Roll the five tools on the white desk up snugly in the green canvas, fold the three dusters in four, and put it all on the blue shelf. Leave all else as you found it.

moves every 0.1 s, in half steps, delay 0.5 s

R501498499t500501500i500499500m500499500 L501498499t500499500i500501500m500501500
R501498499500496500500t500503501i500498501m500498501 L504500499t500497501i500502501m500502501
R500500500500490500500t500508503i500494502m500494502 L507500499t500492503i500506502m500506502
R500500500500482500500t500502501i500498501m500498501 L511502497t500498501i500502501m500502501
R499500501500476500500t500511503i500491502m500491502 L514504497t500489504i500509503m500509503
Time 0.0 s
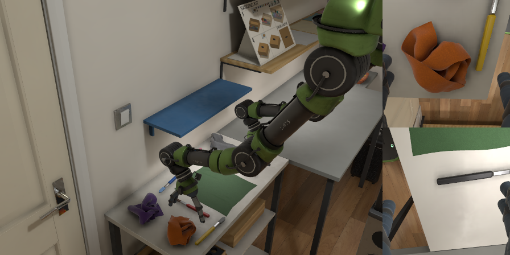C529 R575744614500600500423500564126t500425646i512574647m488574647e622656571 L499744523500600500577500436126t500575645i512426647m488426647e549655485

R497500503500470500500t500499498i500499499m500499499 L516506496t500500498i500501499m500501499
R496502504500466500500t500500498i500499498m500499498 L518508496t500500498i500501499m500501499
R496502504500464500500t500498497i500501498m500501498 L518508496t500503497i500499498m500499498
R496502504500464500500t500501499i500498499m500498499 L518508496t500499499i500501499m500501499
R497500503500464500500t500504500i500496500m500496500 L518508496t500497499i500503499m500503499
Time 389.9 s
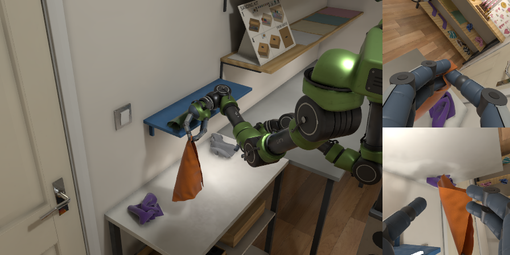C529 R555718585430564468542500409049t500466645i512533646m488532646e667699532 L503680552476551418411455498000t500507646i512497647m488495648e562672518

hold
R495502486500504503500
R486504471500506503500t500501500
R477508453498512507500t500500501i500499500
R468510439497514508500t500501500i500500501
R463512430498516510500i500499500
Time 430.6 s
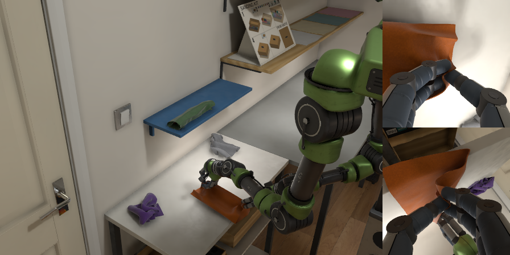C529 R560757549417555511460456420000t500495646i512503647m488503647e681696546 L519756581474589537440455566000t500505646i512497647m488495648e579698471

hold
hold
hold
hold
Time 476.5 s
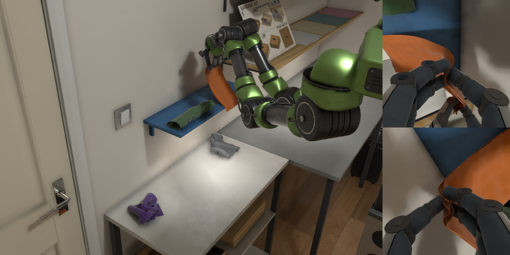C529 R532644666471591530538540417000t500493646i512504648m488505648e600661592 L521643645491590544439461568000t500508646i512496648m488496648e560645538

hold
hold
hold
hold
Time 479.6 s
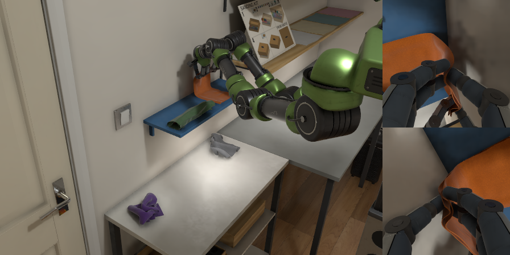C529 R523660675470591530541541418000t500493646i512504648m488505648e601661593 L510659655491589544437460567000t500508646i512496648m488496648e555639539

R536528471506496503500 L536528471504496504500
R537526469506496503500 L539528468504496504500
R539526468506496503500 L540526467506496503500
R539526468506496503500 L539526465506496503500
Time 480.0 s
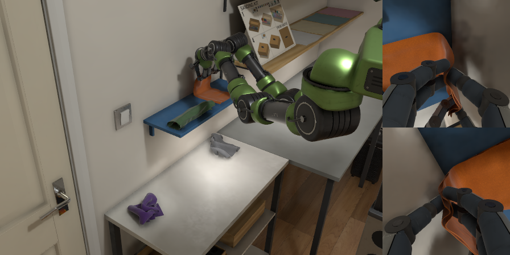C529 R526662673469590530542541419000t500493646i512504648m488505648e604665591 L513661653489589545437459566000t500508646i512496648m488496648e558644537

R537528467506496503500 L537528467506496503500
R537530467507496504500 L537530467506494506500
R536532468507496504500 L537532469506494506500
R537534469507496504500 L536534471506492506500
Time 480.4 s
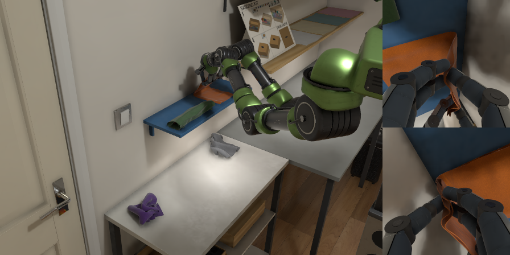C529 R531667669467589532543544421000t500493646i512504648m488505648e609673587 L519666649486587547436456563000t500508646i512496648m488496648e562654533

R536534471507496504500 L536534471506492506500
R533534474507496504500 L534534472508492506500
R530532474507496504500 L530532474508494506500
R527528476507496504500 L526530475506496506500
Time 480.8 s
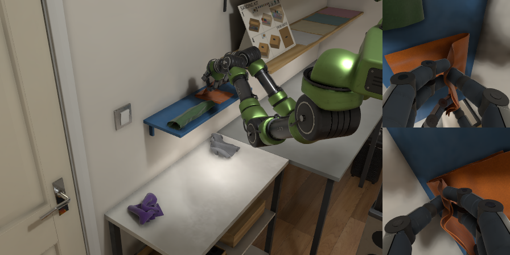C529 R537672665464587534543548424000t500493646i512504648m488505648e615680581 L524671644483586549436453560000t500508646i512496648m488496648e566663528

R522524479 L522524479504496504500
R516516485 L516516485
hold
hold
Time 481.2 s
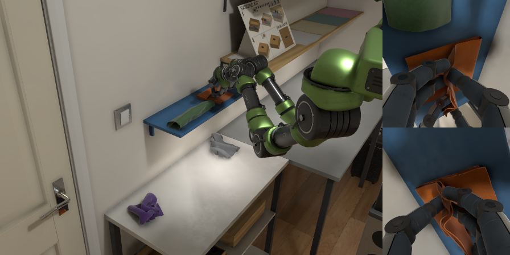C529 R542677661461585537544552427000t500493646i512504648m488505648e622686575 L530676641478583551435449556000t500508646i512496648m488496648e571670523

hold
hold
hold
R503496494 L503496494m500507497
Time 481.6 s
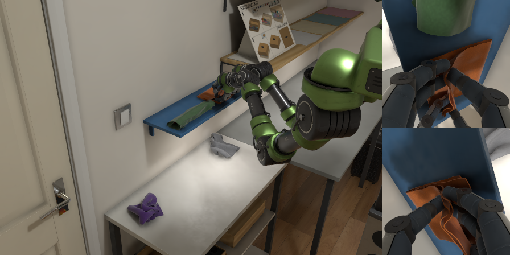C529 R545680659460583538544554428000t500493646i512504648m488505648e626689572 L532679639476582552435446554000t500508646i512496648m488496648e573673520

R504494493t500511495i500492496m500490495 L504494493t500494497i500505497m500505497
R506490492t500499498i500504499m500503498 L507492490t500503499i500495499m500495499
R507490490t500500499i500502499m500502498 L507490490t500500499i500497499m500497499
R509490492t500490499i500511499m500511498 L507488490t500509500i500488499m500489499
R510490490t500495500i500505499m500506499 L509488492t500503500i500495500m500495500
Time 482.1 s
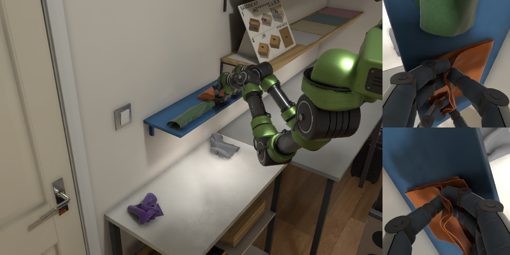C529 R545681659460583538544554428000t500493646i512504648m488505648e626689572 L533680638476582552435446554000t500508646i512496648m488496648e573674520

R509490492t500488500i500512500m500512500 L509490492t500510500i500489500m500489500
R509490492t500488500i500512500m500512500 L509490492t500511500i500489500m500489500
R506492492t500490500 L506492492t500510500m500490500
R504494493m500506500 L504494493
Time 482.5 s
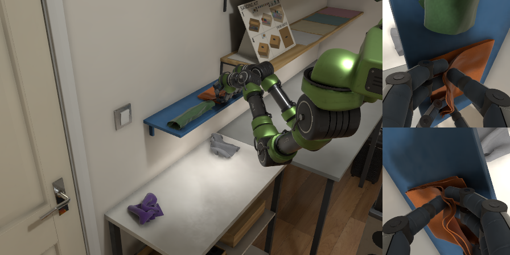C529 R546680658460583538544554428000t500491645i512508647m488508646e627689571 L534679638476582552435446554001t500510646i512492647m488492647e574674520

R507496490 L507496490
R513496487 L512498486
R519496482 L519498482
R523496481 L522496479
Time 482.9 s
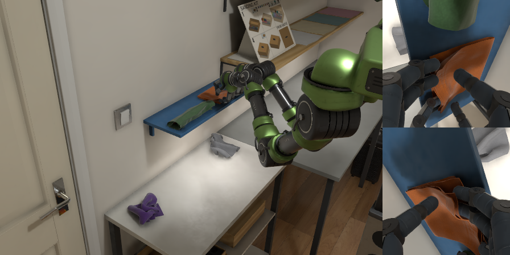C529 R547678657460583538544554428026t500478645i512521646m488521646e627690571 L535677637476582552435446554025t500522646i512480647m488480647e574674519

R517496483 L517496483
hold
hold
L501498496
